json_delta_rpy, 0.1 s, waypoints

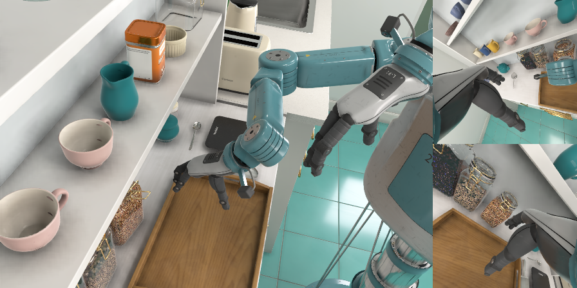R 560 -276 196, 1 -2 -100, 59 -81 2, 96, tips 15 -12 123, 21 106 124, 4 106 125. L 470 -55 487, 0 0 -100, -100 0 0, 96, tips 15 12 123, 21 -106 124, 4 -106 125. Camera 873 180 857, -44 -60 -67, -85 52 9

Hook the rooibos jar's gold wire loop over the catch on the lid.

{"right": {"position": {"x": 12.7, "y": -7.8, "z": 7.0}, "rotation": {"roll": -3.5, "pitch": -2.8, "yaw": -1.9}}, "left": {"position": {"x": -0.2, "y": -0.2, "z": 0.4}}}
